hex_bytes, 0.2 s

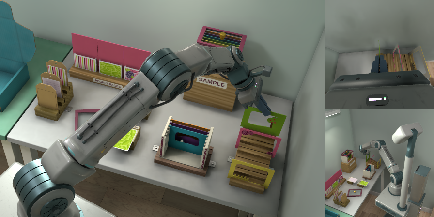R 394 974 968, 65 74 -19, -29 1 -96, 2. Camera 1158, 5 71 70, 100 -7 0

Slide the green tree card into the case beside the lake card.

8A57F56CB800800800FEC
